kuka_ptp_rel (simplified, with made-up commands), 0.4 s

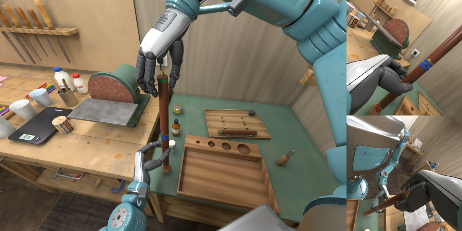R joints 116 42 -82 98 136 -81 -45, 391 -110 431, 1 2 -100, -30 95 2, 35, tips 15 22 125, 21 72 126, 4 72 126. L joints 16 17 -65 114 -50 -39 151, 395 -100 184, 34 -94 -8, -94 -34 0, 19, tips 15 -27 124, 21 -61 126, 4 -62 125. Torso joints 340. Base. Head -22 44. Camera 133 -31 599, 67 -27 -69, -38 -93 0

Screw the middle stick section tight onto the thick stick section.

R: PTP_REL {A1 0.03, A2 -0.05, A3 -0.07, A4 -0.11, A5 -0.07, A6 0.07, A7 0.12}
R: GRIP(29.3)
R: SET_thumb({thumb_x 0.0, thumb_y 3.9, thumb_z 0.0})
R: SET_index({index_x 0.0, index_y -4.6, index_z 0.0})
R: SET_middle({middle_x 0.0, middle_y -3.5, middle_z 0.0})
L: GRIP(4.2)
